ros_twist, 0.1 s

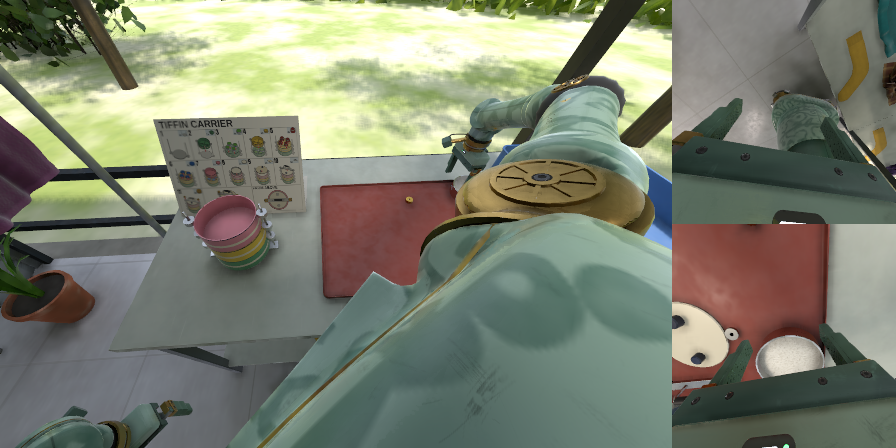R 181 -776 885, 0 1 -100, 76 -65 -1, 94. L 343 218 769, 0 0 -100, 0 -100 0, 110. Base. Head -50 52. Camera 109 -58 1386, 40 -47 -78, -76 -65 0

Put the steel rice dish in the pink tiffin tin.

right_twist: {linear: {x: 0.000, y: 0.000, z: 0.000}, angular: {x: 0.00, y: 0.00, z: 0.00}}
right_gripper: {position: 0.094}
left_twist: {linear: {x: 0.000, y: 0.000, z: 0.000}, angular: {x: 0.00, y: 0.00, z: 0.00}}
left_gripper: {position: 0.110}
cmd_vel: {linear: {x: -0.042, y: -0.041}, angular: {z: 0.00}}
head: {pan: 0.00, tilt: 0.00}
